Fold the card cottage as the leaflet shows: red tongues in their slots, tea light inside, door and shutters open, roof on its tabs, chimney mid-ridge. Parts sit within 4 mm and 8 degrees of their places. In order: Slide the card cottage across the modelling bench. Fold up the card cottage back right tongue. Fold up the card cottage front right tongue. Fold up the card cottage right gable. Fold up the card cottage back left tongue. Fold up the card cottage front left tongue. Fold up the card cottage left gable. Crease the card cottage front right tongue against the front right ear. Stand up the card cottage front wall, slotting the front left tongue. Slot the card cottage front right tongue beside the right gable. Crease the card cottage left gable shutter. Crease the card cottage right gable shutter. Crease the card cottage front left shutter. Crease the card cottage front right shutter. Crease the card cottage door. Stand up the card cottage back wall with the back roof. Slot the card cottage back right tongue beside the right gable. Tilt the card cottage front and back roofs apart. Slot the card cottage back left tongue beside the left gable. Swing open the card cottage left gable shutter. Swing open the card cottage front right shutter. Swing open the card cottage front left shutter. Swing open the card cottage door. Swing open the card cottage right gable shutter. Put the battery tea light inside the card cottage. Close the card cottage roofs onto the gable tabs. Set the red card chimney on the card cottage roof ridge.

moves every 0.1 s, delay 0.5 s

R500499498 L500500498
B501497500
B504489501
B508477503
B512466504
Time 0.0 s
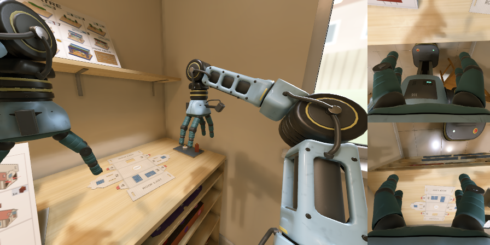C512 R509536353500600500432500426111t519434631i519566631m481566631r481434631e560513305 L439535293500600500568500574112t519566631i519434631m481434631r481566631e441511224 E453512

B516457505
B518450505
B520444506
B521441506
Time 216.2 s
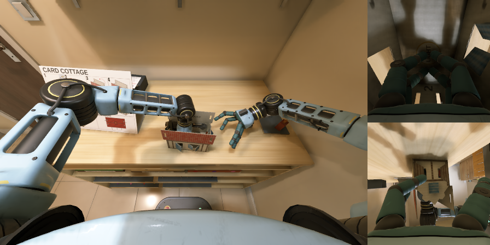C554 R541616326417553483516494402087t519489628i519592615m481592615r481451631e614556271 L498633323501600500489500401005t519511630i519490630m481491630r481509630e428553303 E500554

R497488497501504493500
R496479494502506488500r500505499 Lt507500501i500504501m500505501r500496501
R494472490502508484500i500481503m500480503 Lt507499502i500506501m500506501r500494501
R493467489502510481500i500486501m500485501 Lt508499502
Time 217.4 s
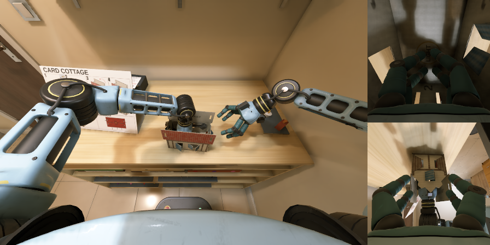C554 R538600321438579499497497400068t518460630i519545632m481544631r481461630e619546262 L498633323500600500489500401008t524511632i519487633m481491632r481515633e428553304 E500554

R481525502e490499518 L498510499t502499504i500493502m500494503r500492500
R485521501 L498510498
L498511499i500504502m500497503r500501503
Rr500499500 Li500506501m500497503r500504502
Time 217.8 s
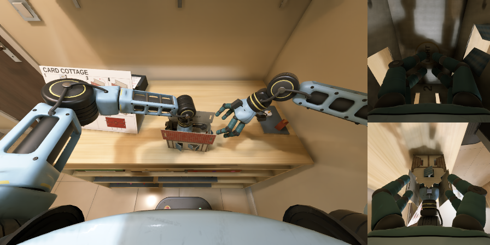C554 R533600319450586506489500401070t518457630i519543630m481544630r481457630e617543266 L498633323499600500489500401009t516514628i519488629m481490630r481515630e429553303 E500554

Lr500507502
R499501500 Li500506501m500495503r500510502
Rr500499500 L498512499i500506501m500491503r500512502
Rt500499500 Lm500488503r500512502
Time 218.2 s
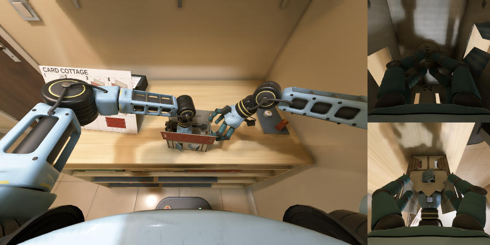C554 R528607320450587506488500401070t518457630i519543630m481543630r481457630e614543271 L498633323500600500488500401010t517511630i519486630m481489630r481508630e429553304 E500554

Rt500491500i500508500m500508500r500492500 L498512498
Rt500475498i500526498m500526498r500474498
Rt500460490i500540490m500542489r500458489 Li500497499m500499500r500493500
Rt500459484i500540486m500542484r500458484 Li500494499m500500499r500492500
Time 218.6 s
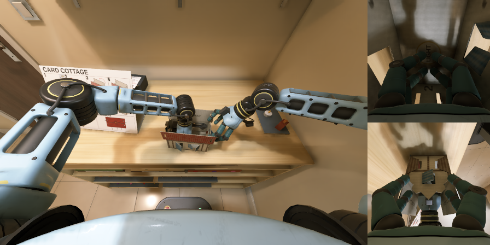C554 R528607320450587506488500401070t518457630i519543630m481543630r481457630e614543271 L498633323501600500488500401009t517513631i519488631m481491631r481511631e428553303 E500554

Ri500531483m500534484r500467484 Li500494499m500501499
Rt500486490m500525484r500475484 Li500495499m500504499r500493501
Rm500517487r500483486 Li500497499m500507499r500493500
Rm500518485r500484486 Li500501500m500509499
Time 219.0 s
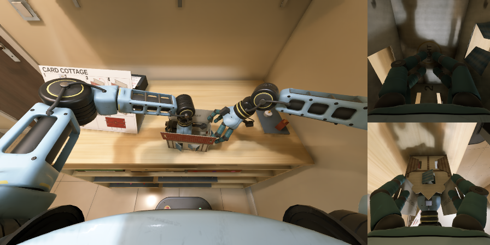C554 R528607319450587506488500401111t518434628i519564629m481558631r481441631e614543271 L498633323501600501489501401008t518513632i519489632m481487631r481517631e428553303 E500554

Rm500518484r500484485 Li500504501m500500501r500499500
Rm500511489r500488487 L498511501
Rm500506493 Li500506501m500496501r500501500
R501499501t501508505i500492505m500492507r500508506 Li500506501m500496501r500499500
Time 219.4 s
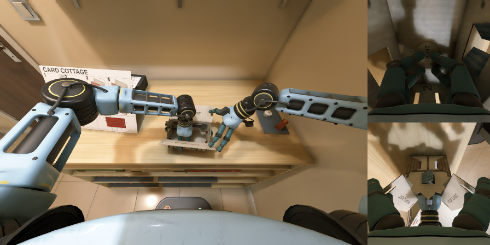C554 R528607320450587506488500401111t518406613i519592615m481584621r481414620e614543271 L498633322499600499489499401010t518510631i519484630m481488631r481513631e429553304 E500554

R505493500t501514509i500487509m500483513r500517513 Li500506501m500493501r500497500
R510485499i500487508m500486511r500517512 Li500507501m500492501r500495500
R515478500t500513508i500488507m500499501r500513508
R518475501t500512508i500491506r500512508 Li500501499m500503500r500496500
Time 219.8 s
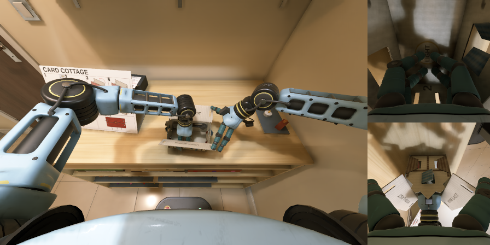C554 R528607320450587506488500401111t518405613i519592615m481599608r481401608e614543271 L498633323500600500489500401009t518511631i519486631m481490631r481514631e429553304 E500554

R518474499t500512508i500487508r500513508 Li500500498m500507499r500495499
R514477498t500512506i500488506r500511507 L498510498i500497498m500510499
R508485498t500513504i500487505r500512506 L498502498i500498499
Rt500512502i500488502r500511504 L498495498i500499500r500499499
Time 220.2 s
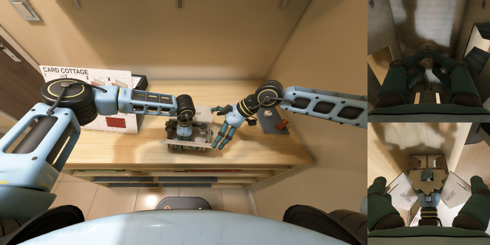C554 R531603319450587505488499401111t519420622i519579623m481589617r481418621e616542269 L498633323501600501489501401009t518512632i519488632m481484632r481514631e428553304 E500554

Rt500513500i500486501r500510502 L498494498i500501501m500510498r500502500
Rt500511500i500488500r500513501 Lm500497500r500503501
Rt500511500i500489500r500512500 Lr500503501
R500500498t500505500i500491500r500511500
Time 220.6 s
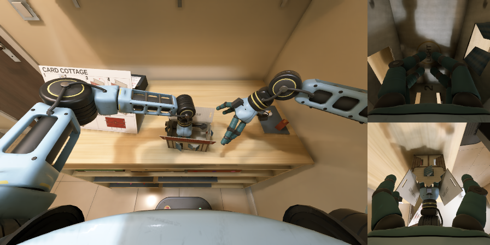C554 R536595319450587506488500401111t519435631i519566630m481595613r481431629e618542263 L498632323500600500488500401010t518512631i519487630m481486632r481510631e428553303 E500554

Rt500505500i500496500r500510500
Ri500496500r500504500 Lm500499500
R499499499r500504500
Rt500506500i500490500m500493506r500508500 L499499499
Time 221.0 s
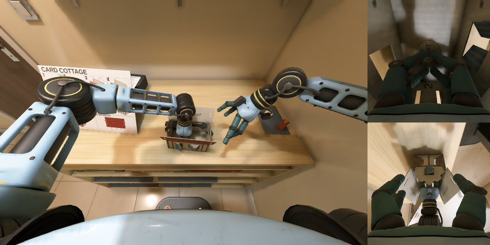C554 R536594318450587506488500401088t519448631i519553631m481595613r481443632e618542262 L498631322500600500489500401009t518513632i519487631m481492631r481511631e428552302 E500554

Rt500516499i500475498m500481514r500524498
Rt500499500i500501500m500487508r500500499
Rm500490506
Ri500513500m500494503 L499498499
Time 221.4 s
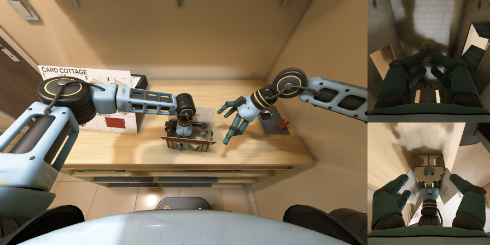C554 R536595318450587506488500401077t519454631i519547631m481595613r481453632e618542262 L498631322500600500489500401009t518513632i519488631m481488631r481512631e428552302 E500554

Rm500489507r500494500 L499488499
R499500499m500486508 L499475499
Rm500486506 L499458499
Rm500486503 L499446499
